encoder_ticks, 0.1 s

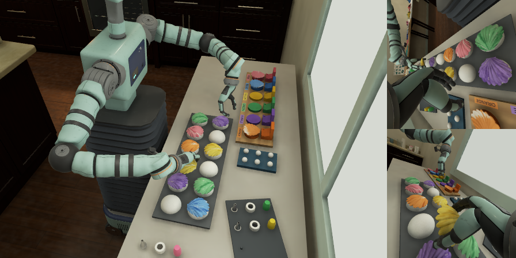R joints -5 77 -5 110 135 -56 -20, 367 -325 962, -10 44 -89, 77 60 21, 71, tips 13 -4 104, 18 79 105, 4 81 105. L joints 73 30 -57 85 113 -86 -52, 496 -19 1000, 43 -7 -90, 62 75 23, 34, tips 13 -16 104, 18 -62 105, 3 -62 105. Torso joints 301. Base. Camera 560 -1071 1811, -16 73 -66, 98 21 -1
1994,2920,1993,3297,3583,1416,1821,71,13,-4,104,18,79,105,4,81,105,2873,2392,1399,3011,3336,1074,1454,34,13,-16,104,18,-62,105,3,-62,105,301,0,0,2048

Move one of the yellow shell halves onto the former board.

2087,2873,1900,3313,3578,1462,1928,56,13,1,105,18,74,105,4,79,105,2779,2446,1476,3096,3351,1179,1474,34,13,-16,104,18,-62,105,3,-63,105,301,0,0,2048
